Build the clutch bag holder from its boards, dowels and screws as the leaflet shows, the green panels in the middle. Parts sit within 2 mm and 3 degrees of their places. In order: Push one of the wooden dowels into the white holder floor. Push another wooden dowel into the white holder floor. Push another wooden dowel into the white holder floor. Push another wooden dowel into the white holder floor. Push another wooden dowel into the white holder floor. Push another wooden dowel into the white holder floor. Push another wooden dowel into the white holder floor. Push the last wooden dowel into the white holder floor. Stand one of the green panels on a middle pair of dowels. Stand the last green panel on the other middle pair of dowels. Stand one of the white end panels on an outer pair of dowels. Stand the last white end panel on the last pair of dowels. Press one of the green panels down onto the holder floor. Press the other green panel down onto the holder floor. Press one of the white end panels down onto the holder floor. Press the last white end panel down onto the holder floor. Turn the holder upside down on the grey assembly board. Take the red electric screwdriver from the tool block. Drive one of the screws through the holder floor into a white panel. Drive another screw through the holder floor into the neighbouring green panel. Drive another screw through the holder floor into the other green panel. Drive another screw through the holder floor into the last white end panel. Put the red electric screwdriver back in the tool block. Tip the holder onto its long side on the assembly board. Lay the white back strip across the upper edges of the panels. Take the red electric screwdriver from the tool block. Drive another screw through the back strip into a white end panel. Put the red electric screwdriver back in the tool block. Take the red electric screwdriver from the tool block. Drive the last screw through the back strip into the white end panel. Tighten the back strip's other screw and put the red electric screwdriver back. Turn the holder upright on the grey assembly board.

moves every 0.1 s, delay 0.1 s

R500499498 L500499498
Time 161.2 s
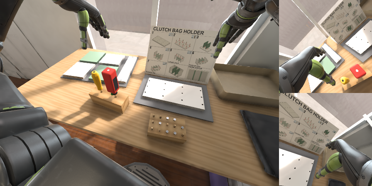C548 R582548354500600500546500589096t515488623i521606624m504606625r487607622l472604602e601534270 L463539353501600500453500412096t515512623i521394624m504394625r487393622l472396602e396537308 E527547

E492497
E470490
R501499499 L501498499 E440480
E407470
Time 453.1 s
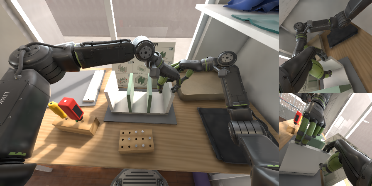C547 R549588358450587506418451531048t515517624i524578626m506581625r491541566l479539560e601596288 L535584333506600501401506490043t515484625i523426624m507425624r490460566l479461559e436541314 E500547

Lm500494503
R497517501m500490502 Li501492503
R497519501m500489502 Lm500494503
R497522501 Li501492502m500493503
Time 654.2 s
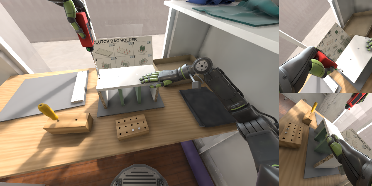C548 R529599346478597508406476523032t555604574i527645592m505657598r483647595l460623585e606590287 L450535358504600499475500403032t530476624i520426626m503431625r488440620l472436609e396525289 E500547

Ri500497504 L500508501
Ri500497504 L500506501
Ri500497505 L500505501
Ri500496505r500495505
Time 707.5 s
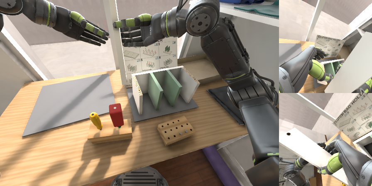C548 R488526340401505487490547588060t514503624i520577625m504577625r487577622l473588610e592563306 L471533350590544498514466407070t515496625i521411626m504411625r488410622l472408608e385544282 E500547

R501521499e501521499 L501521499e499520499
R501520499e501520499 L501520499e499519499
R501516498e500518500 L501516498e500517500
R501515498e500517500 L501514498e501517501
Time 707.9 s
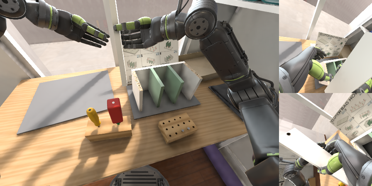C548 R488528341401504487490547588060t514503624i520577625m504577625r487577622l473588610e592563305 L472535350590544498514466407070t515496625i521411626m504411625r488410622l472408608e385544282 E500547

R501515499e500517500 L501516499e501518501
R501514499e499516501 L501515499e501517501
R501508499e498512502 L501508499e502513502
hold
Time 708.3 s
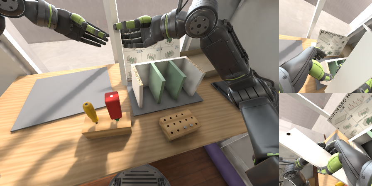C548 R488526341401505487490547587060t514503624i520577625m504577625r487577622l473588610e592563306 L471532350590544498514466407070t515496625i521411626m504411625r488410622l472408608e385544282 E500547

hold
hold
Rt502541494i500477495
L501500499
B500497501
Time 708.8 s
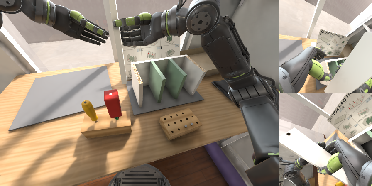C548 R488525341401505487490547588060t514503624i520577625m504577625r487577622l473588610e592563306 L472532350590544498514466407070t515496625i521411626m504411625r488410622l472408608e385543282 E500547

B499488505
B498476510
B497465514
B496455517
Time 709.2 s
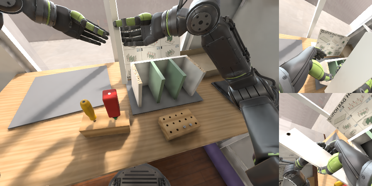C548 R488526340401505487490547588060t514503624i520577625m504577625r487577622l473588610e596563305 L472532350590544498514466407070t515496625i521411626m504411625r488410622l472408608e389543282 E500547

B496447520
B496441523
Rt503541494m500488497 B495438525
B495436525
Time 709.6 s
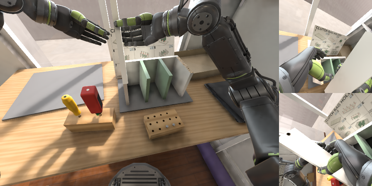C548 R488526341401504487490547588060t515503624i520577625m504577625r487577622l473588610e595563306 L472532350590544498514466407070t515496625i521411626m504411625r488410622l472408608e389543281 E500547

B495437524
R501499499 B496441523
B496447521
B496454518
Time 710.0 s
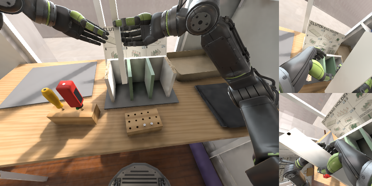C548 R487525341401504487490547588060t515503624i520577626m504577625r487577622l473588610e593563306 L471532350590544498515466407070t515496625i521411626m504411625r488410622l472408608e387543282 E500547

B497463515
B498474511
B499485506
hold
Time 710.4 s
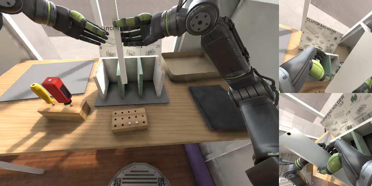C548 R487526341401504487490547588060t515503624i520577626m504577625r487577622l473588610e591563306 L471532350589545498515466407070t515496625i521411626m504411625r488410622l472408608e384544282 E500547

hold
hold
hold
hold
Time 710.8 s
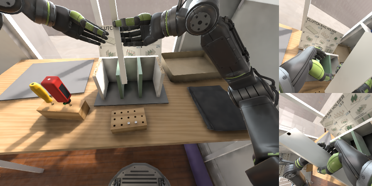C548 R488526341401505486490547588060t515503624i520577626m504577625r487577622l473588610e592563306 L471532350590544498515466407070t515496625i521411626m504411625r488410622l472408608e386543282 E500547

hold
hold
hold
R495497506502499494500 L494492501502504504500
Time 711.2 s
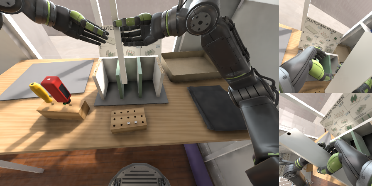C548 R488526341401505487490547588060t515503624i520577626m504577625r487577622l473588610e592563306 L472532350590544498514466407070t515496625i521411626m504411625r488410622l472408608e385543282 E500547

R490496516504498487500 L486485503503508509500
R482498527507496481500 L474481501505510514500
R477502536508495476500 L466482497506510519500
R477506535509494473500 L463487490507509520500
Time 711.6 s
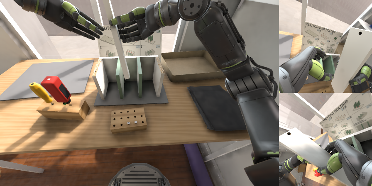C548 R483526348404523484495543590060t515503624i520578626m504577625r487577622l473588610e585554309 L465527351583555492509472404070t515496625i521411626m504411625r488410622l472408608e387540284 E500547

R482509529510494472500 L463494483507508520500
R490513520510495472500 L465502477506507520500
R496516513510495473500 L468508474506507520500
R503519505510495473500 L470514471506507519500
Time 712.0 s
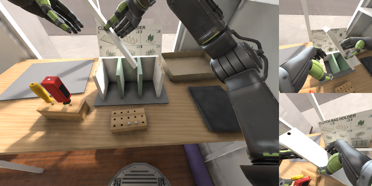C548 R476533362427566482503529596060t515503625i520578626m504577625r487577622l473588610e564536311 L446527343558580490503485401070t515496625i521411626m504411625r488410622l472408608e384537278 E500547

R507522498510494472500 L471517470506506519500
R512524490510494472500 L473521468505505520500
R516527483509494473500e503491497 L475524467505505520500e483509468
R521528479509494474500 L479527467505505520500
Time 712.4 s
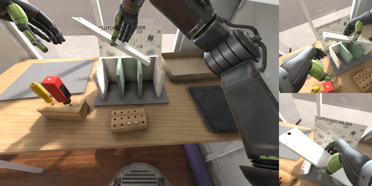C548 R479544361458590487503515599060t516503625i520577626m504577625r487577622l473588610e561532311 L433535332535593493498493400070t515496625i521411626m504411625r488410622l472408608e378540269 E500547

R522528476509494474500 L483527470504504520500
R516522481507495479500 L490521479503503518500
R509515488505497486500 L496513488502502514500
R504508495502499493500 L500506495501501508500
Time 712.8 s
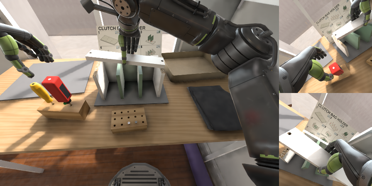C548 R489557353496600499497501600060t516503625i520577626m504577625r487576622l473588610e564530310 L424548320504600499493500400070t515496625i521411626m504411625r488410622l472408608e373544258 E500547

hold
L501499499500500500500
R501498498500499500500
hold
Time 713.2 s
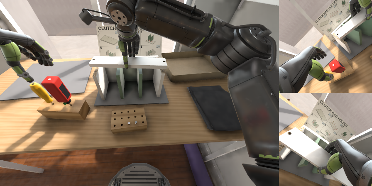C548 R490559352500600500497500600060t516503625i520577626m504577625r487576622l473588610e564530310 L423549320500600500493500400070t515496625i521411626m504411625r488410622l472408608e373544257 E500547

Rt500541494
R501498499
hold
L502498499
L503498500
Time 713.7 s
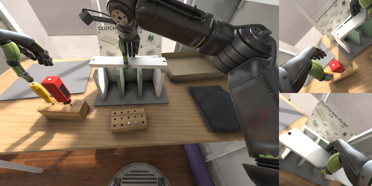C548 R490559352500600500496500600060t516503625i520577626m504577625r487576622l473588610e564530310 L423549320500600500493500400070t515496625i521411626m504411625r488410622l472408608e373544257 E500547

hold
hold
hold
L506507496501499501500
L511516495502497502500
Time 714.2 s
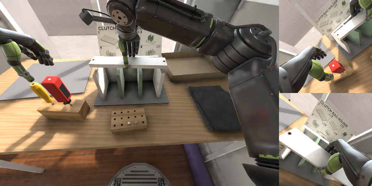C548 R490559352500600500496500600060t516503625i520577626m504577625r487576622l473588610e564530310 L424549320500600500493500400070t515496625i521411626m504411625r488410622l472408608e373544257 E500547

Rt499541494i500477495 L509524496502497502500
L505529497
L502533498
L501534498
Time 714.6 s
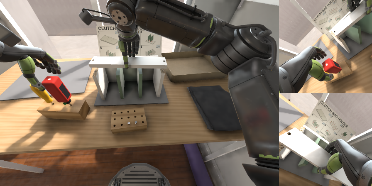C548 R490559352500600500496500600060t515503624i521577626m504577625r487576622l473588610e564530310 L427559319498600502496502400070t515496625i521411626m504411625r488410622l472408608e372547255 E500547

L501529498
L502521499
L502511499
hold
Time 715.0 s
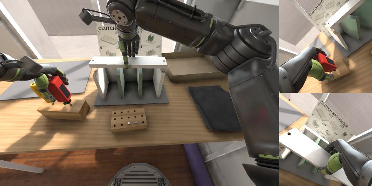C548 R490559352500600500496500600060t515503624i521577626m504577625r487576622l473588610e564530310 L427572319498600502496502400070t515496625i521411626m504411625r488410622l472408608e371550249 E500547

hold
hold
hold
R500504499501498499500
R499510499501496499500
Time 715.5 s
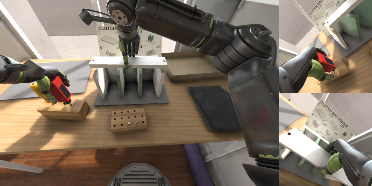C548 R490560352501600501495500600060t515503624i521577626m504577625r487576622l473588610e564531310 L427573319498600502496502400070t515496625i521411626m504411625r488410622l472408608e370550249 E500547

R499513499501495499500
R499512499501495499500
R500509499
R501506499
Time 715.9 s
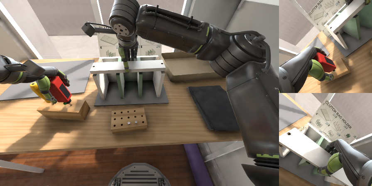C548 R489565352502600502489499599060t515503624i521577626m504577625r487576622l473588610e565534311 L427573319498600502496502400070t515496625i521411626m504411625r488410622l472408608e370550249 E500547

R501503499
hold
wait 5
R502498499
hold
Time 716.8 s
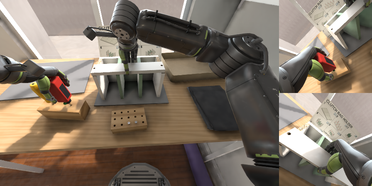C548 R489567352502600502489499599060t515503624i521577626m504577625r487576622l473588610e566535311 L427573319498600502496502400070t515496625i521411626m504411625r488410622l472408608e370550249 E500547

hold
hold
R501498498500499499500
R502498497
R502498497
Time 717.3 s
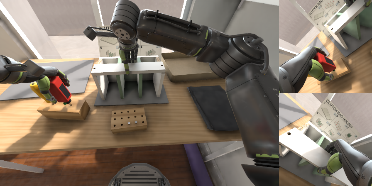C548 R489567352503600502488499599060t515503624i521577626m504577625r487576622l473588610e566535311 L427573319498600502496502400070t515496625i521411626m504411625r488410622l472408608e370550249 E500547

hold
hold
hold
R501501499
R501504499
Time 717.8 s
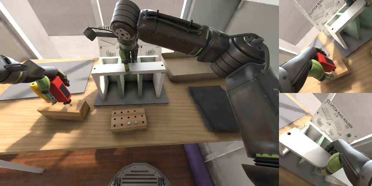C548 R489567352503600502488499599060t515503624i521577626m504577625r487576622l473588610e566535311 L427573319498600502496502400070t515496625i521411626m504411625r488410622l472408608e370550249 E500547

hold
hold
R501502499
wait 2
R501502500
hold
R502502500
hold
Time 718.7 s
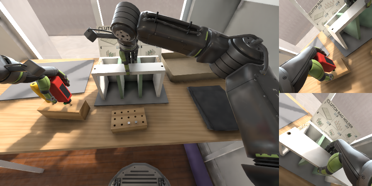C548 R489567352503600502488498599060t515502624i521577626m504577625r487576622l473588610e566535312 L427573319498600502496502400070t515496625i521411626m504411625r488410622l472408608e371550249 E500547

hold
R501499500
R501497500
R501495499e499496499
R501494499e500494498
hold
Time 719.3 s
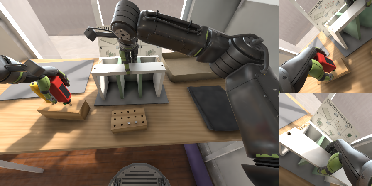C548 R489567352503600502488499599060t515502624i521577626m504577625r487577622l473588610e566534311 L427573319498600502496502400070t515496625i521411626m504411625r488410622l472408608e370550249 E500547

R501498499
R501501499
R501503499
R501502499
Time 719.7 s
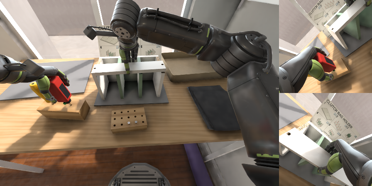C548 R489567352503600502488499599060t515502624i521577626m504577625r487577622l473588610e566534311 L427573319498600502496502400070t515496625i521411626m504411625r488410622l472408608e371550249 E500547

R501501499t501540494
hold
hold
R501501498
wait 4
R501501497
R501501497500501500500
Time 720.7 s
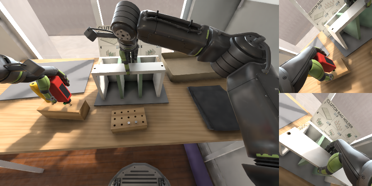C548 R489567352503600502488498599060t515502624i521577626m504577625r487577622l473588610e566534311 L427573319498600502496502400070t515496625i521411626m504411625r488410622l472408608e370550249 E500547

hold
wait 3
Rt501531497i499483497m501491498r500495499
R501500498t500510500i500494499m500497499r500498500
Rt500499500i500501500m500501500r500501500l500501500
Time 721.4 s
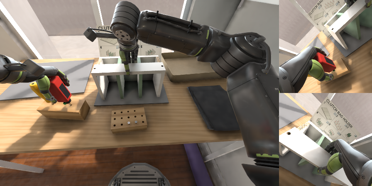C548 R489567352503600502489498599061t515502624i521577626m504577625r487577622l473588610e566534311 L427573319498600502496502400070t515496625i521411626m504411625r488410622l472408608e370550249 E500547

Rt500497500i500503500m500503500r500503500l500503499
Rt500496500i500505500m500505500r500505500l500505498
Rt500492500i500517500m500517500r500515500l500508497
Rt500497500i500514500m500514500r500515500l500505498
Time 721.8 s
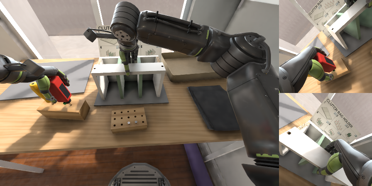C548 R489567352503600502489498599075t515495624i521586626m504585625r487584622l473592608e566534311 L427573319498600502496502400070t515496625i521411626m504411625r488410622l472408608e370550249 E500547

Rt500503500i500508499m500508500r500510499
Rt500507500
Ri500499500
R501498499
R501491499
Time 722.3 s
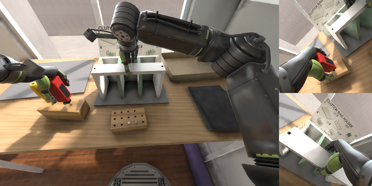C548 R489567352503600502489498599079t515500624i521594625m504594625r487594621l473595607e566534311 L427573319498600502496502400070t515496625i521411626m504411625r488410622l472408608e370550249 E500547

R501483499500500501500
R502480496499502502500
R503483494498504502500
R502490495
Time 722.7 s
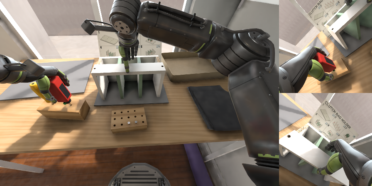C548 R490561351501600501491499600078t515500624i521593625m504593625r487594621l473595607e566531310 L427573319498600502496502400070t515496625i521411626m504411625r488410622l472408608e371550249 E500547

R501496498500501501500
hold
hold
R509500499
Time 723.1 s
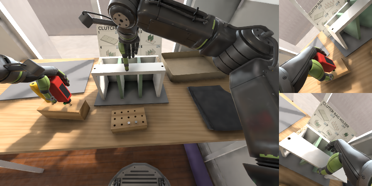C548 R490560350500600500493500600078t515500624i521593625m504593625r487594621l473595607e566531310 L427573319498600502496502400070t515496625i521411626m504411625r488410622l472408608e371550249 E500547

R517501500
R521502501
R521503501
R518505500
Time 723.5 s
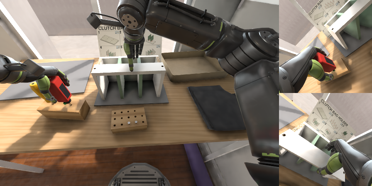C548 R495560351500600500493500600078t515500624i521593625m504593625r487594621l473595607e571532310 L427573319498600502496502400070t515496625i521411626m504411625r488410622l472408608e371550249 E500547

R514508499
R508510499e508502499
R503511500e503502500
R500507501
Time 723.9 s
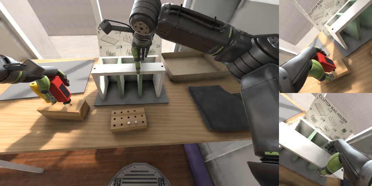C548 R501565351500600500493500600078t515500624i521593625m504593625r487594621l473595607e577535309 L427573319498600502496502400070t515496625i521411626m504411625r488410622l472408608e370550249 E500547

R501504502
R501500503
R501499503
hold
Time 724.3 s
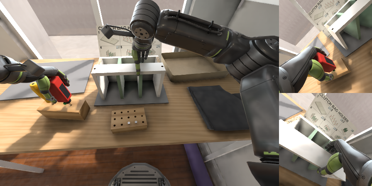C548 R501567352500600500493500600078t515500624i521593625m504593625r487594621l473595607e577536310 L427573319498600502496502400070t515496625i521411626m504411625r488410622l472408608e370550249 E500547

hold
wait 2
R501499500
hold
hold
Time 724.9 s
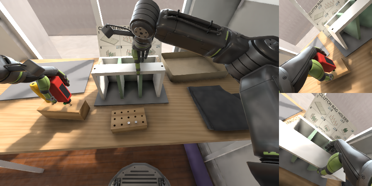C548 R501567353500600500493500600079t515500624i521593625m504593625r487594621l473595607e577536310 L427573319498600502496502400070t515496625i521411626m504411625r488410622l472408608e370550249 E500547

hold
R501498497t500501500 Lt500496500i500504500m500505500r500505500l500507501
R501496495
R501490495 Lt500496500i500504500m500505500r500505500l500506500
R500485497 Lt500496500i500504500m500505500r500505500l500504500
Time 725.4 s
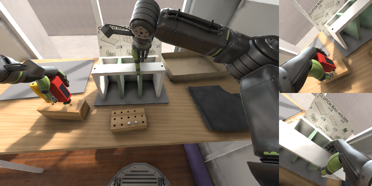C548 R501566352500600500493500600078t515501624i521593625m504593625r487594621l473595607e577535310 L427573319498600502496502400063t515493625i521414626m504416625r488414622l472415609e370550249 E500547

R495486497 Li500504500m500505500r500505500l500504500
R488490497 Lt500496500i500504500m500505500r500505500l500505500
R483493497 Lt500496500i500505500m500505500r500505500l500504500
R482495497 Lt500496500i500505500m500505500r500505500l500504500
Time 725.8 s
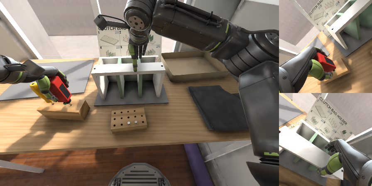C548 R496561351500600500493500600078t515501624i521593625m504593625r487594621l473595607e571532310 L427573319498600502496502400051t515488625i521420626m504423625r488421622l472422609e370550249 E500547

R484496497 Lt500496500i500505500m500505500r500505500l500505500
R486497497 Lt500496500i500505500m500505500r500505500l500505500
R492498498 Lt500495500i500506500m499500500r500505500l500505500
Lt499495500i500506500r500505500l500505500
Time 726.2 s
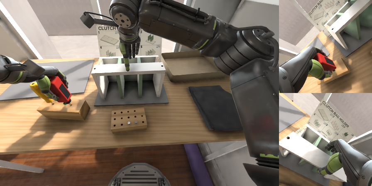C548 R490560350500600500493500600078t515501624i521593625m504593625r487594621l473595607e566531310 L427573319498600502496502400041t516483625i521426626m504427626r488428622l472428609e371550249 E500547

Lt499495500i500501500r500505500l500505500
Rt500507500i500494500m500494500r500493500l500491502 Lt500499499i500503499m500501499l501501500
Rt500513500i500488500m500488500r500487500l500482502 Lt501486497i500509498m501505499r500502499
Rt500512500i500488500m500488500r500487500l500484501 Lt502475493i500516496m501508498r500504499
